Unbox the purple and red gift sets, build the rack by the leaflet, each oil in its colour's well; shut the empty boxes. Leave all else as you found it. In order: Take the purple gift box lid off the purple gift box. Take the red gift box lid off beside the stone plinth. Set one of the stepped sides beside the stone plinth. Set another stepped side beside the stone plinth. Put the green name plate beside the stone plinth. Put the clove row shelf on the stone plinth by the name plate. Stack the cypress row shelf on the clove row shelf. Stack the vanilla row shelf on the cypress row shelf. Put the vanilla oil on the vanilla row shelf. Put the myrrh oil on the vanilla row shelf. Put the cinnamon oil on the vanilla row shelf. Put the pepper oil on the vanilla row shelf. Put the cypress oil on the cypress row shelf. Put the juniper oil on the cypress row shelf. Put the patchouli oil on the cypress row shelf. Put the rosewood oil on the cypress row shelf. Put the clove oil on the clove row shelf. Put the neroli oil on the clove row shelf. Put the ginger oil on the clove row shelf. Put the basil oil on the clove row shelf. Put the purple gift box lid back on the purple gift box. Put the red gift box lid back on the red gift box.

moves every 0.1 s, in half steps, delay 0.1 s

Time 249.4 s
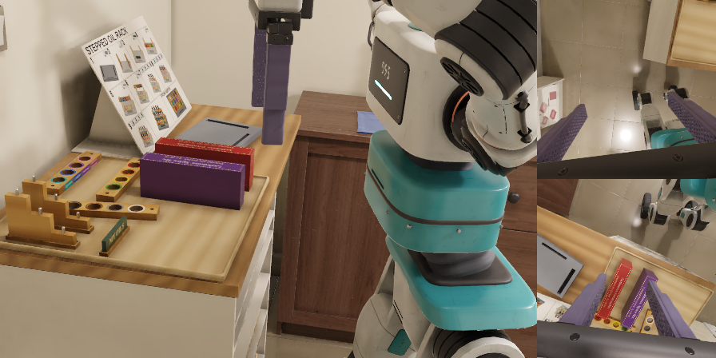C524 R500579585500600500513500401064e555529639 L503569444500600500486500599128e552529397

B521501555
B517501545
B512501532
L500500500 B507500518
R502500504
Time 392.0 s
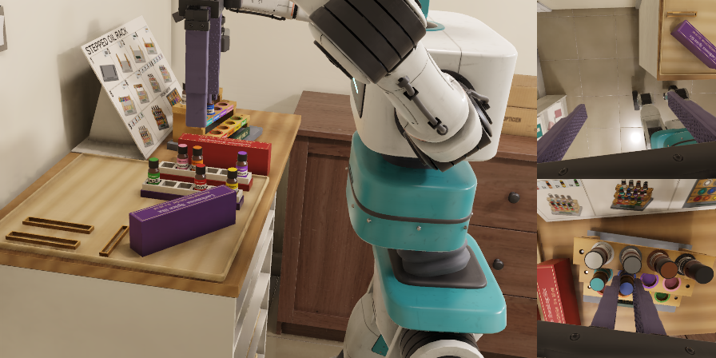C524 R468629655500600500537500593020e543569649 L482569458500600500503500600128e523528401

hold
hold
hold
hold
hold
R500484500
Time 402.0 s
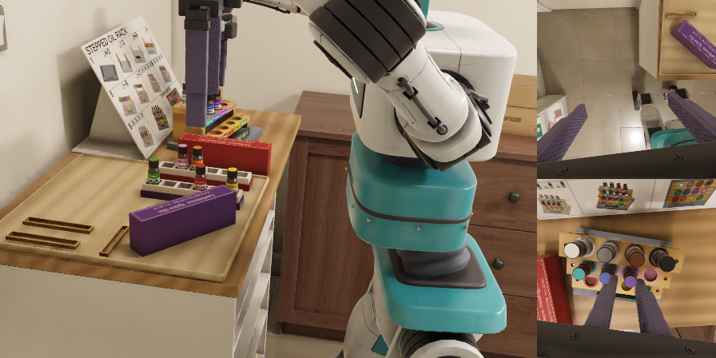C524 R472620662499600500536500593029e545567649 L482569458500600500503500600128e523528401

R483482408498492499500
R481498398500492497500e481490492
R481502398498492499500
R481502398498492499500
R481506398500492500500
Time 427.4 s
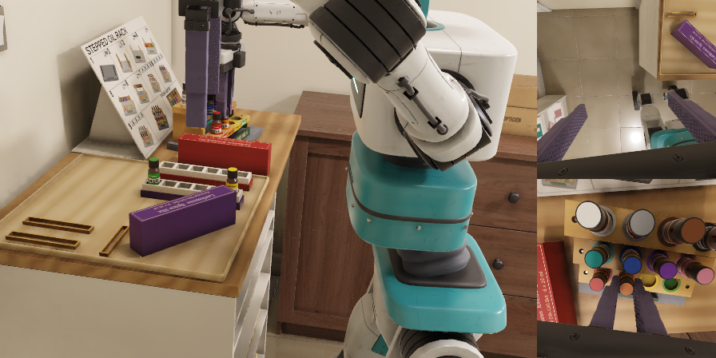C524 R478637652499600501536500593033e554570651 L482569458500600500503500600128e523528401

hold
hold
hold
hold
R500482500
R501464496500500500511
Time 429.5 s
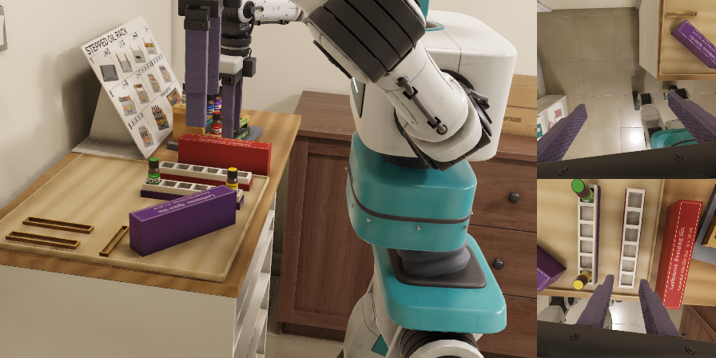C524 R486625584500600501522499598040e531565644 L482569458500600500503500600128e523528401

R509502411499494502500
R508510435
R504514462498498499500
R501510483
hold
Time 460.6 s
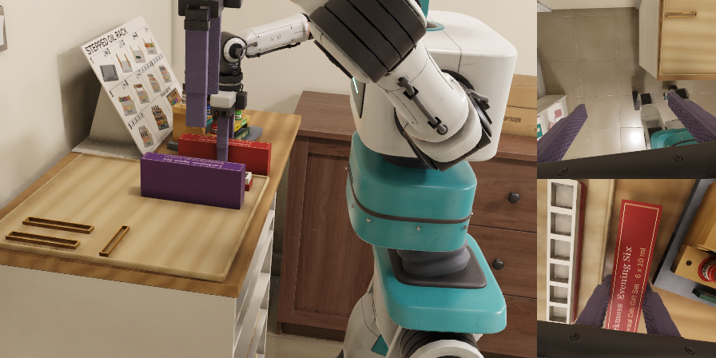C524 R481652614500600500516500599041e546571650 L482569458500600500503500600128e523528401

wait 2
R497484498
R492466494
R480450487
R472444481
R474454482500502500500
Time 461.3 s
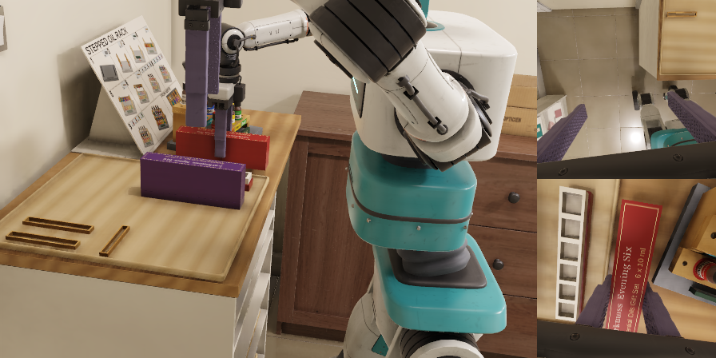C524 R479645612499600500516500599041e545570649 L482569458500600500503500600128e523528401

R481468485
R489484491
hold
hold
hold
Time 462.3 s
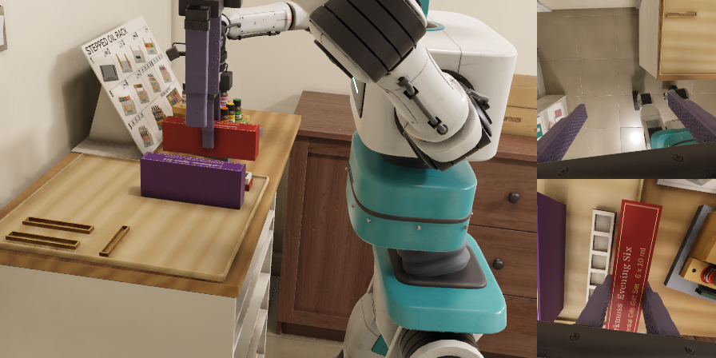C524 R473637601502600505517495598041e533569645 L482569458500600500503500600128e523528401

R487508439511500496500e434490458
R492514455508500496500e452492467
R495514473e474506482
Re491506493
R500504497
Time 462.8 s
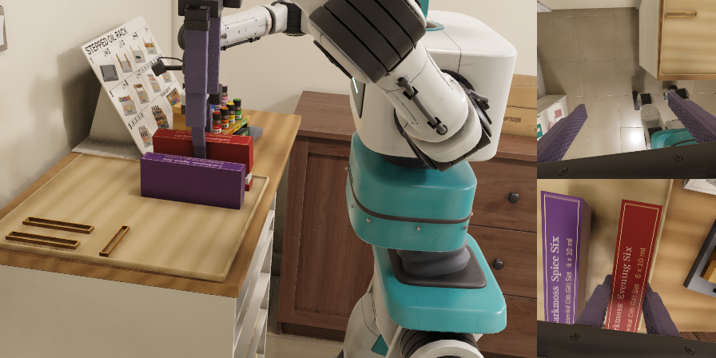C524 R471640589506599513517486598041e518568636 L482568458500600500503500600128e523528401

hold
hold
hold
R499502502503498500500
R499506502
R500508500
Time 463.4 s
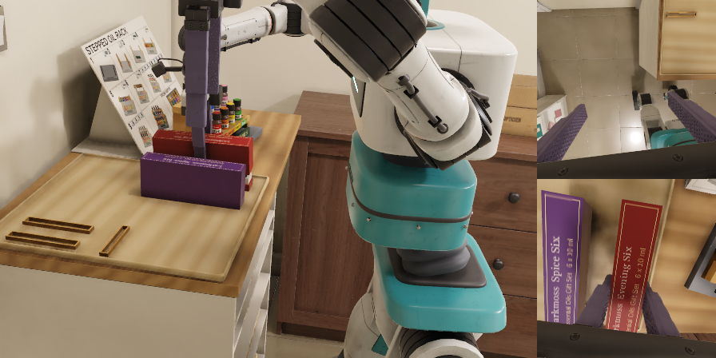C524 R471641589505599513516486598041e518568636 L482569458500600500503500600128e523528401

R501508498
R504506498
R506502499
R504502501500500503500
R504504501501500506500
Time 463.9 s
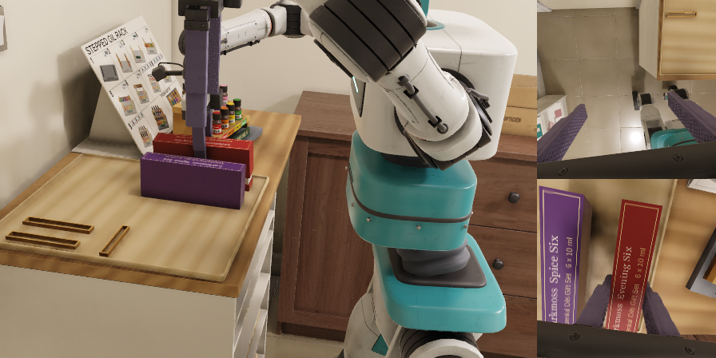C524 R471642589505599514516485598041e518569636 L482569458500600500503500600128e523528401

R502504504
R502502507
R501504506492500501500
R501506506485500503500
R501506506485500503500
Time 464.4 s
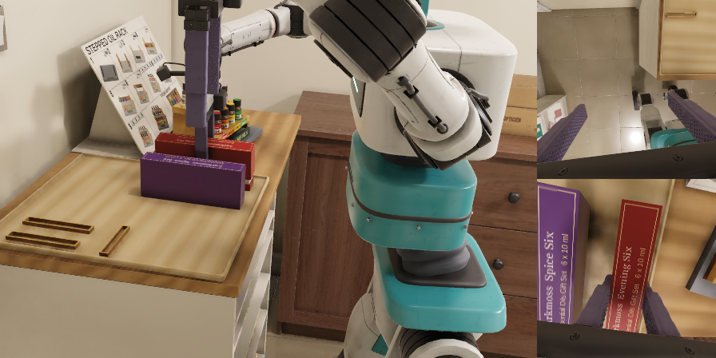C524 R472643590502599512516488598041e521570638 L482569458500600500503500600128e523528401

R500506503488500503500
R500510500490500503500
R498512499494500501500
R500510500
R500510500
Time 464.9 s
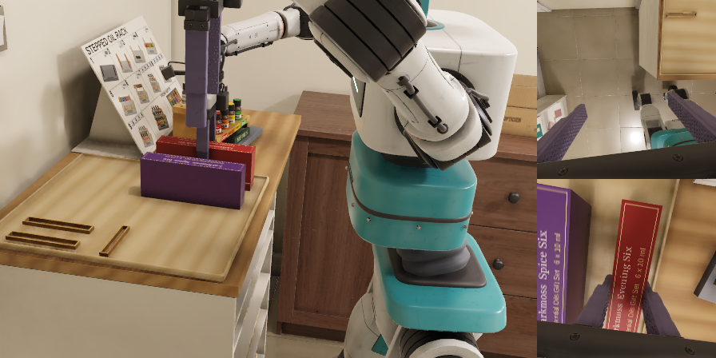C524 R472646591500600501517499599041e526571641 L482569458500600500503500600128e523528401

R500510500
R500510500
hold
hold
R500506500498500499515
R500502500
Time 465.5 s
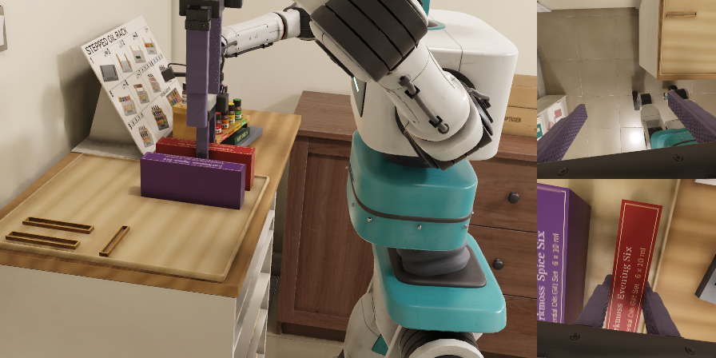C524 R472646591500600501517499599041e526571641 L482569458500600500503500600128e523528401

R500500500
hold
R500500500500500500500
hold
hold
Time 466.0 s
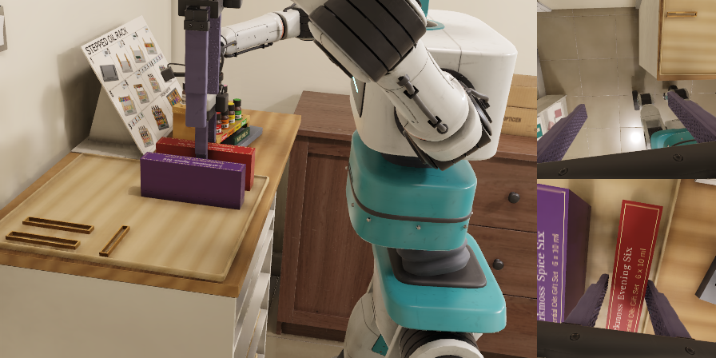C524 R472646591500600500517500599056e527571642 L482569458500600500503500600128e523528401

hold
R500486500
R501470498
R501448498
R508432499500500500524
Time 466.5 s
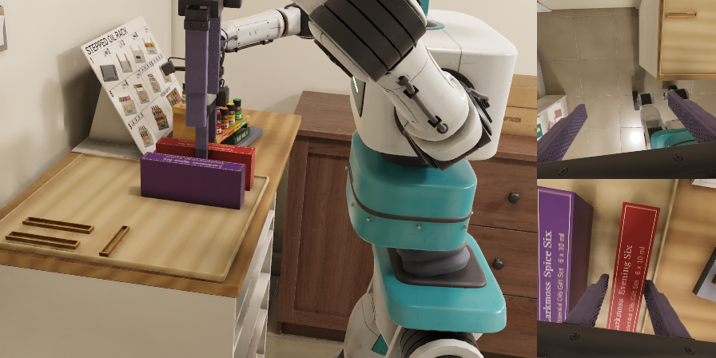C524 R472642591500600500517500599056e527571642 L482569458500600500503500600128e523528401

R527426495
R545428492
R553438491
R552450492
R539466492e515480504
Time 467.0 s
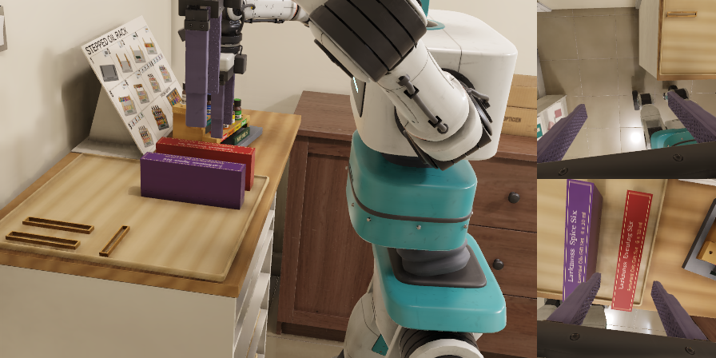C524 R482623589499600500517500599080e532565644 L482569458500600500503500600128e523528401

R527478495e510486503
R512490497
hold
R500500500
hold
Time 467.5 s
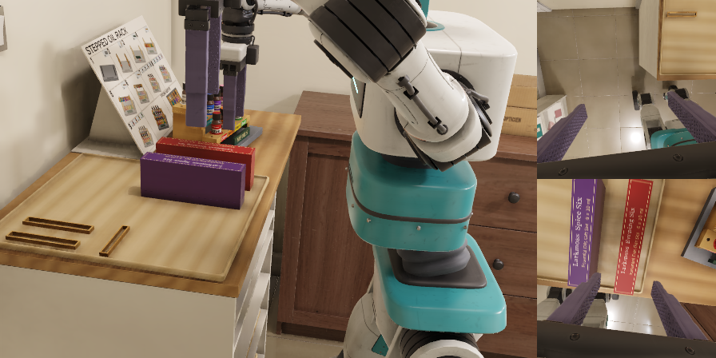C524 R487619588500600500517500599080e534563645 L482569458500600500503500600128e523528401

hold
hold
hold
hold
hold
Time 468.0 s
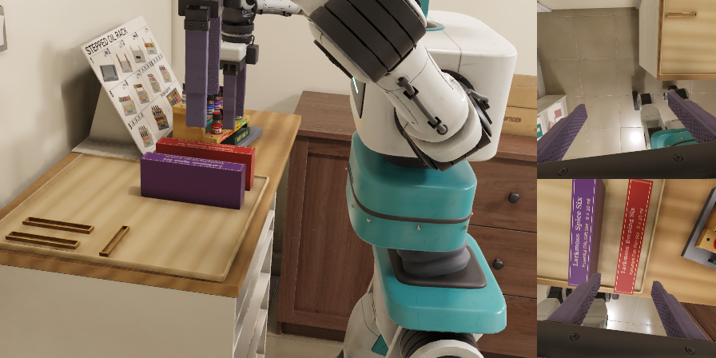C524 R487619588500600500517500599080e534563645 L482569458500600500503500600128e523528401

hold
hold
hold
hold
hold
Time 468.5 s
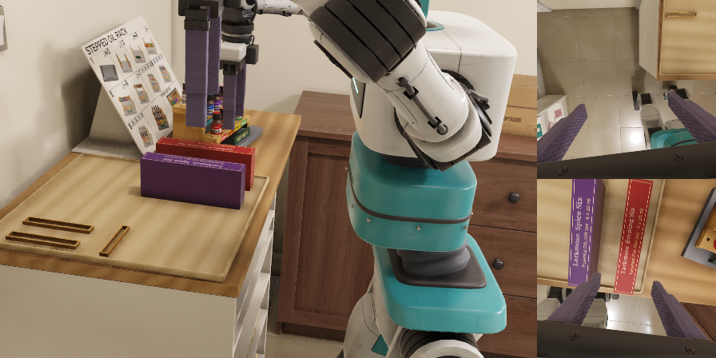C524 R487619588500600500517500599080e534563645 L482569458500600500503500600128e523528401

done
